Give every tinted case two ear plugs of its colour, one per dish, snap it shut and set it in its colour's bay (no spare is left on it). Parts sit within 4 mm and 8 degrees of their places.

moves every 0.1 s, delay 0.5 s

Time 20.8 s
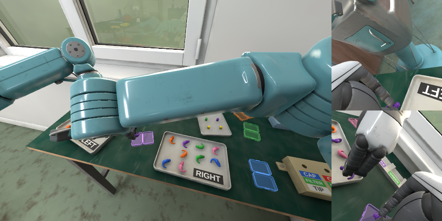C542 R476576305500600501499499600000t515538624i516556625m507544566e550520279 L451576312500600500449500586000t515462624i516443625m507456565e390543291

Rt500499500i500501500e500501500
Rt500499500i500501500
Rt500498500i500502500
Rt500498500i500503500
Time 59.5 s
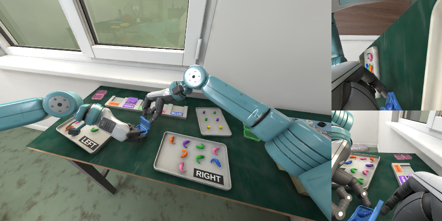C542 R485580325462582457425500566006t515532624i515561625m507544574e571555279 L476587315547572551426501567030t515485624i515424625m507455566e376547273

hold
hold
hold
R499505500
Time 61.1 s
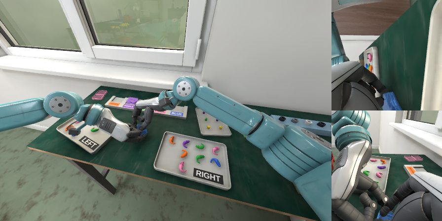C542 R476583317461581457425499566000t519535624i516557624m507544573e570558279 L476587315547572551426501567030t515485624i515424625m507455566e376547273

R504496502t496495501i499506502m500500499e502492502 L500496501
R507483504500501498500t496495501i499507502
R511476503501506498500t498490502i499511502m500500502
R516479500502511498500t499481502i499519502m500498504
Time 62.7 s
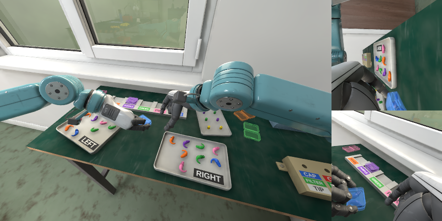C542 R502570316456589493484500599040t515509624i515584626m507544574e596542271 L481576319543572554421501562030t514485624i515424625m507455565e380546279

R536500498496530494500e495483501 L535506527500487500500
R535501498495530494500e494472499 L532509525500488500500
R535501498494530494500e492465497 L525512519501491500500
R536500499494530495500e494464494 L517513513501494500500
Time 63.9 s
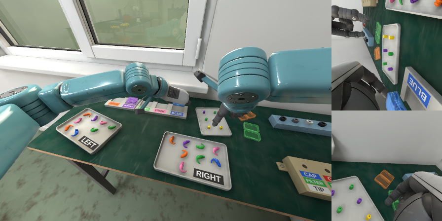C542 R551570314494598516593500537040t515509624i515584626m507544574e595512266 L515577346517572567403501524030t514485624i515424625m507455565e415549305

R527508500495521501500
R520509500496515500500
R511506499498509500500
hold
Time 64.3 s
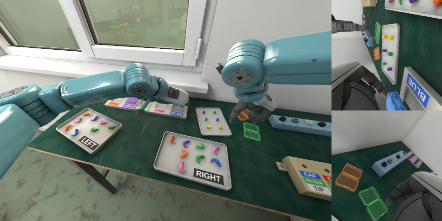C542 R567571314501600507600500493040t515509624i515584626m507544574e592505264 L515577346517572567403501524030t514485624i515424625m507455565e415549305

Lt502494500
hold
R499503501 L500502500
R499516501500499500500 L499511499500499500500
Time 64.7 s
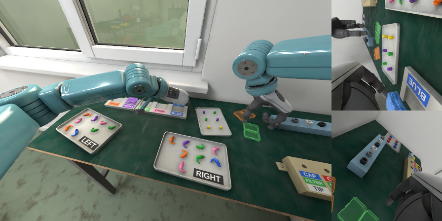C542 R578574314501600501593499463040t515509624i515584626m507544574e593509265 L515577346517572567403501524030t514485624i515424625m507455565e415549305

R499530501 L499520498
R500529501 L499517497
R500520501t500503500i500499500 L498509496t499495500i500504500
R499509500t500505500i500496500 Lt500498500i500501500
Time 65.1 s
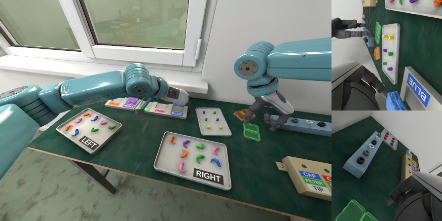C542 R580575314501600500591499458040t515509624i515584626m507544574e593510266 L515577346517572567403501524030t515485624i515424625m507455565e415549305

R500503500 Lt500501500i500499500
Rt500504500i500496500 Lt500502500i500499500
Rt500504500i500495500 Lt500502500i500499500
Ri500495500 Lt500503500i500498500
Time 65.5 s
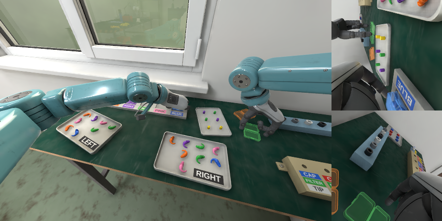C542 R580583314501600499591499459040t515509624i515584626m507544574e593515268 L515583346517572567403501523030t516485625i515424625m507455565e415552305

Rt500504500i500494500 Lt500505500i500494500m500500501
Rt500504500i500493500 Lm500501505
Rt500503499i500496499 Lt500502500i500496500m500500506
Rt501506499i501493498m500500497 Lm500500506
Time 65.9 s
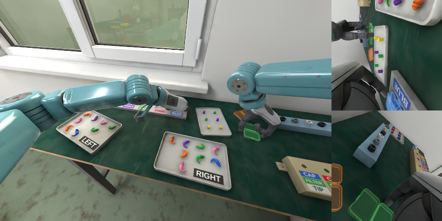C542 R580587314501600500591499459035t515512625i515580626m507544574e593516268 L515584345517572568403501523032t515486625i515422625m507455565e414553304

Ri501494499 L500499500m500500504
R500496500t501507500i501493500m500500497 L500493500
R499491500500499500500t500507500m500500497e498492498 L499487499499500500500t500498500i500503500m500500502
R496481500500497499500 L494482498498502500500t500493500i500509500
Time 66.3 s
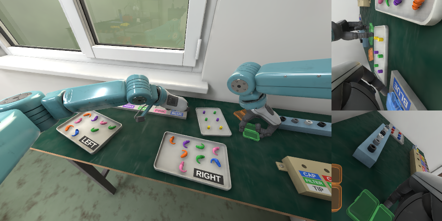C542 R580587314501600500591499459031t515514625i515576626m507544574e593516268 L515584345517572568403501523039t515490625i515417625m507456567e414553304

R492473501500493499500i501493499m500500497 L486481496496505501500t500490500i500512500
R483470501500486500500 L475483493492510503500t500490500i500512500
R474471502500479500500m500500497 L466486490488513505500t500490500i500511500
R468475503500474500500 L459488488486516506500t500490500i500505500
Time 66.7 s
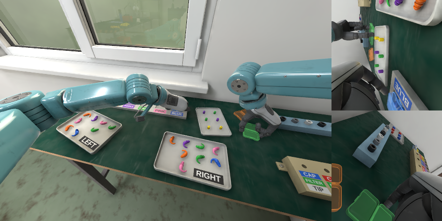C542 R580587314501600500591499459030t515514624i515575625m507544572e593516268 L515583345517572567403501524040t515491625i515416625m507456573e414552305

R465480503500471500500e489482495 L456491486486518506500t500500499
R463485503500470500500 L456494485486518507500t500496499i501506499m500500499
R463487503500469500500 L456496485486518509500i500502500m499500500
R463490503500469501500 L456498486487519510500t500497500i500502500e494494496
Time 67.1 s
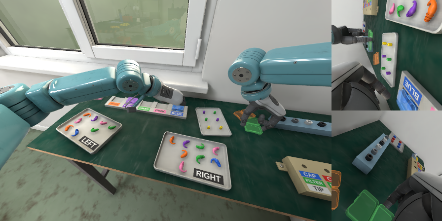C542 R576576314501600500595499469030t515514625i515575626m507544568e592509266 L509575343520576561405500531025t515482625i515428625m507456574e409547303

R463492503500470501500 L456500486488519511500t500495499i500504499m500500497e496492498
R463494503500470500500 L455501485488519512500t500499500i500499500m500501500
R463496503500469500500 L456502485489518513500t500499500i500501500m500500501
R463497503500469501500e495498501 L458503486490517513500t500497499i500504499m500500499
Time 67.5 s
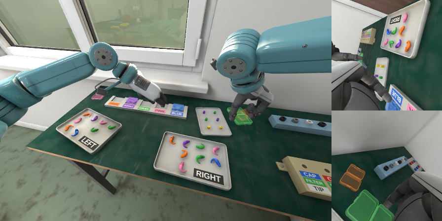C542 R563568315502600500600498505030t515514625i515575626m507544566e587502265 L493572337525587542414501550016t515476624i515433625m507456574e400544299

R463498503500470501500e495498501 L461505487492516513500t499500500i499500500m500500501
R464500504500470501500 L468507489494514512500t500500501i500497501m500500501
R463501504500469500500 L477507492495510509500
R463501503500469500500 L488505496497506505500
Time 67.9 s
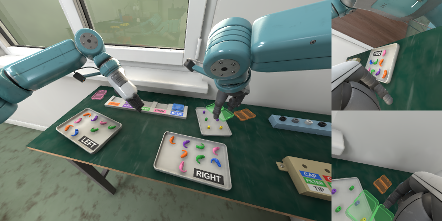C542 R547563317501600501587498549030t515514625i515575626m507544566e584500265 L474571330521596520430500572009t515471624i516438625m506456573e398541297

R463502503500469501500 L495502498
R464504503500469501500e497508506 L499501499500500501500
R464505503500470501500t502507499i500494499
R463506503500470500500
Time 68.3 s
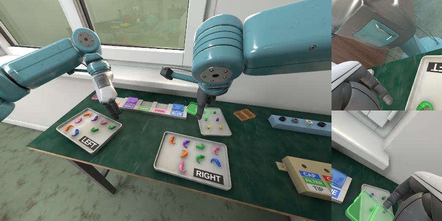C542 R529562319501600501552499586030t515514625i515575626m507544566e581500266 L455573323505600503452500588009t515471624i515437625m506457574e398541297

R463508503500469500500
R463511503500469501500
R464513503500470501500e488520512
R466517503500471500500e486522512
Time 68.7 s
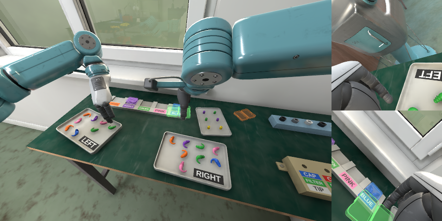C542 R513563320500600501508499600030t515514625i515575626m507544566e579503269 L452574322500600500456500590010t515471625i516435626m506456574e397541297

R469520503500473500500t499507500e484524512
R476523503500480501500e487524510
R485523502501487501500e491519507
R493516500
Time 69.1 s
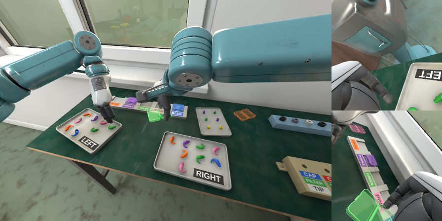C542 R497567321500600501463499593030t516514624i515575626m507544566e576510273 L452574322500600500456500590010t515471625i516435626m506456574e397541297

R498506500500498500500
hold
hold
R501511499 L497516499
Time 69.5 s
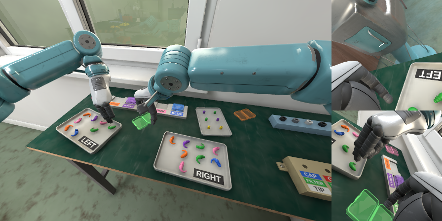C542 R485574322500600500433500574030t516514624i515575626m507544566e569520278 L452574322500600500456500590010t515471625i516435626m506456574e397541297

R502520499500501500500 L494530497
R501520500 L495528498
R500512500t500505499i501495499 L498517499t500496500i500504500
R500505499t500502500i500498500 L500508500t500494500i500506500
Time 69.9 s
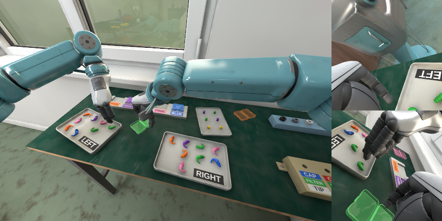C542 R482579323499600500427499568030t515514625i515575626m507544566e568523279 L452574322500600500456500590010t515471625i516435626m506456574e397541297

R500502500t500499500i500501500 L500503500t500494500i500506500
Rt500499500i500501500 Lt500495500i501507500
Rt500498500i500502500 Lt500495500i501507500
Rt500497500i500502500 Lt499499499i500503499
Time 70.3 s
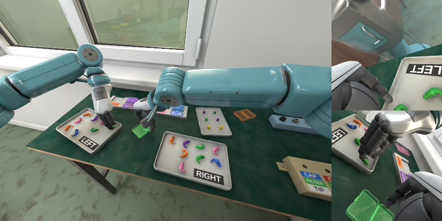C542 R483585322499600500428499569030t515514625i515575626m507544566e568526280 L450583321500600500456500590010t515471625i516435626m506456574e395545295

Rt500494500i500507500m500500501 Lt500495498i501506497m500500499
Rt500492500i500510500m500500505 Lt501493497i501507497m500500497
Rt500492499i500509499m500500506 Lt501492498
Ri500503499m500500506 Lm500500497
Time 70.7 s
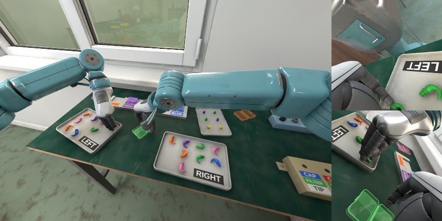C542 R482586322499600500428499569032t515513625i515576626m507544566e568527280 L450585321500600500456500590001t515465625i516441626m506456574e395546295

Ri500499500 Lm500500497
Rt500501500i500498500 Lm500500497
R500499500t500503500i500498500m500500501
R500494500t500505501 L500496500m500500497
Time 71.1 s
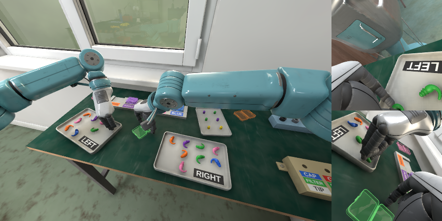C542 R482586322499600500428499569040t515509625i515583626m507544568e568527280 L450585321500600500456500590000t515464624i516444626m506456573e395545295

R501487499i500497500 L501490500
R505479497500502500500t500508500i500492500 L504483500500497500500e501490501
R511475493500505500500t499511500i500487500 L508479500500492501500
R523476486500510500500t499510500i500488500 L513479499500484500500
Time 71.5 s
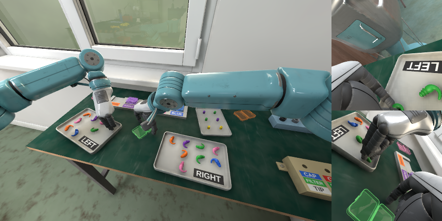C542 R482586322499600500428499569046t515504624i515586625m507544573e568527280 L450585321500600500456500590000t515463624i516444626m506456569e395545295

R534480478500514499500t500509500i500488500e529473485 L519484498500477500500
R542484472500518499500t500509500i500496500e535474481 L523489498500473500500
R547490469500520500500t500509500i500495500e538479478 L526493498500471500500
R550496468499521500500t501501500e536483477 L526497499500470499500
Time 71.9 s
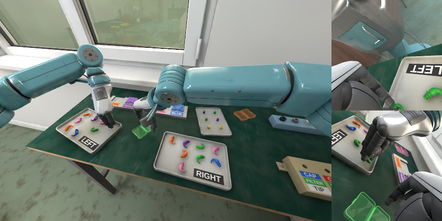C542 R483582322499600500428499570038t516510624i515582625m507544574e569524279 L451581321500600500455500589000t515463624i516444626m506456567e395544295

R550499468499521499500t501503499i501492499m500500497e535486475 L525499498500470499500
R548502469499520499500t500503500i500499500m499500500e530492477 L524502498500471499500
R545505471499519499500t500504499i500498499e529495478 L523504499500473500500
R537506476499516500500t499500500i500502500m500500502e523497481 L519505498500478500500
